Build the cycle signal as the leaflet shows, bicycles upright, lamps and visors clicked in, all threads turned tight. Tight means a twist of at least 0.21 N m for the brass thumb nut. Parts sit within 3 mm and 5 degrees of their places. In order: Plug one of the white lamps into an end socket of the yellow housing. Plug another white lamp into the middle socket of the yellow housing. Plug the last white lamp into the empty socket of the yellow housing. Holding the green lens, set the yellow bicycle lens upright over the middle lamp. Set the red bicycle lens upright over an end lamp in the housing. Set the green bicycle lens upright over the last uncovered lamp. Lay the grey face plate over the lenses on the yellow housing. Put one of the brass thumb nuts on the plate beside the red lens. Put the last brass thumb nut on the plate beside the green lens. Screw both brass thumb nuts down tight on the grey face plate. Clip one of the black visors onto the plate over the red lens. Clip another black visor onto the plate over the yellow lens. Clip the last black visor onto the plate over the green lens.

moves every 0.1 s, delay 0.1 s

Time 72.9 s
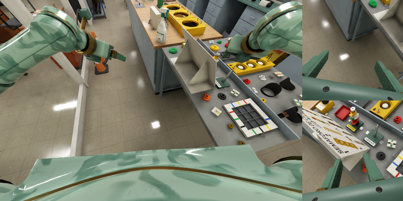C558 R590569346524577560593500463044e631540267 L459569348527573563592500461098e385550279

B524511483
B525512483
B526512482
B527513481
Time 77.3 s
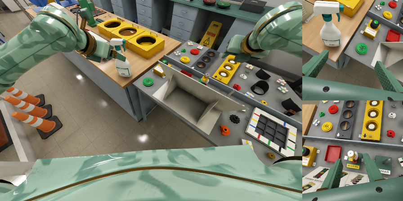C558 R590569346524577559593500463044e631540267 L459569348527573563592500461098e385550277

B503502497
B502501499
hold
hold
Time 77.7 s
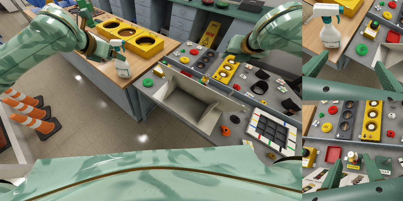C558 R590569346524577560593500463044e631540267 L459569348527573563592500461098e385550277

hold
B501497500
B503488501
B505477503
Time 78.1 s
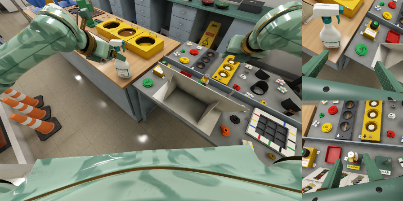C558 R590569346524577560593500463044e633540267 L459569348527573563592500461098e386550277

B506473504
B504480502
hold
hold
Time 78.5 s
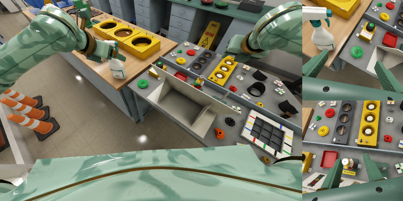C558 R590570346523577559593501463044e630540267 L459569347527573563592500461098e383550276

hold
hold
hold
hold
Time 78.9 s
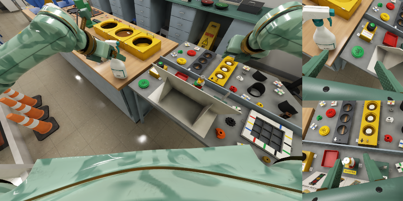C558 R590569346524577559593500463044e631540267 L459569348527573563592500461098e385550277

hold
hold
hold
hold
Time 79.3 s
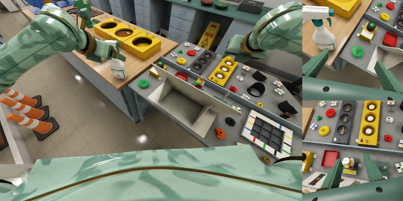C558 R590569346524577560593500463044e632540267 L459569348527573563592500461098e385550277

R510506498499503501540 L506511503500501500500
R521514496498507502540 L512523507500502500500
R532522495497512502540 L519535512500504500500
R540526494497515502521 L524542515500505500500
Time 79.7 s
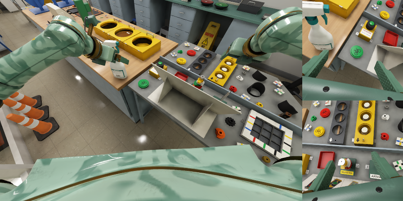C558 R598575344528579555589501454084e633540263 L464578351529573562591500458098e389556279

R544528493497516502500 L526547516500505500500
R544529492497516502500 L526548516501505500500
R544529492497516502500 L525546515501504500500
R545529492498516501500 L523544514501504500500
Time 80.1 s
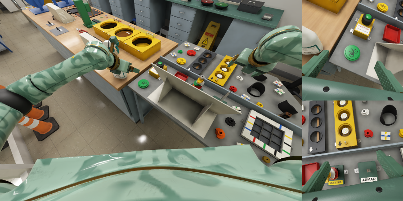C558 R617587341537582544576501435098e636541257 L474598358533573560588500452098e398566282

R545528493499516500500 L519534512501504500500
R544529492499517500500 L513525508
R544528492499517499500 L506512504
R544528492499517498500 L502504501
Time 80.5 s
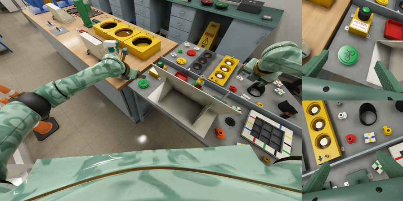C558 R636599338546583532557500418098e636542254 L480609361535573559586500448098e405572283

R544528492500516498500
R544528493501516498500
R544528493501516497500
R543528493501516497500
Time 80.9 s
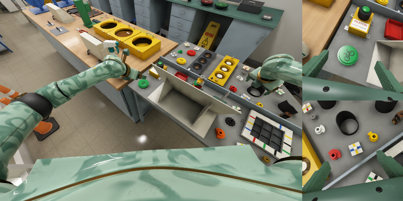C558 R655612335555581520536499407098e635545256 L480609361535573559586500449098e405572283

R541527493502516496500
R539525493502514496500
R531520495501511497500
R521513497501508497500e494506511
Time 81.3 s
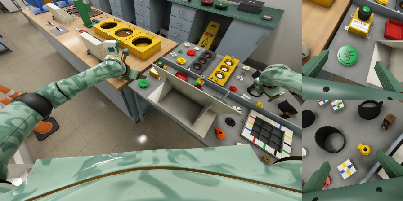C558 R671622332562578510516499401098e633551261 L480609361535573559586500449098e405572283

R510506499
R502501500
hold
hold
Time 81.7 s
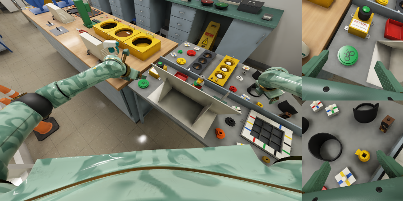C558 R674624332564577508513500401098e632551262 L480609362535573559586500449098e405572283

L501511503500501500500
L502523506
L503533508
L503538510
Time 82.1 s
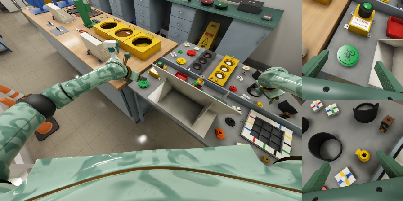C558 R674624332564577508513500401098e632551262 L481618364536573558585500448098e408575283

L503540511
L503539510
L504532510
L505524509
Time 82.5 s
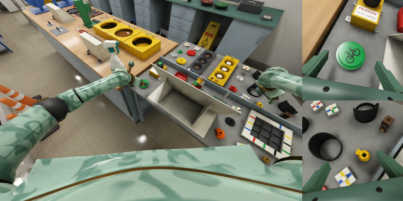C558 R674624332564577508513500401098e632551262 L483634368536573558585500448098e416579283

L505519510
L506517511
L507514511
L506512510
